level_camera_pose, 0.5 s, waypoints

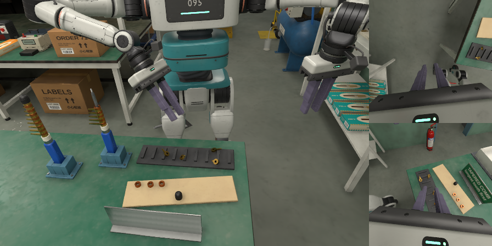R -52 424 590, 50 79 -36, -58 0 -81, 26. L 351 413 574, -2 99 10, -98 0 -22, 26. Base. Camera 590, -4 62 79, 100 6 0
R487606397550579464442500419026 L588603394498599510402500478026 B500500500

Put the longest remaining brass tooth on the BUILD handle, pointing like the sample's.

R513631395565572477466500406026 L588603394497599510402500478026
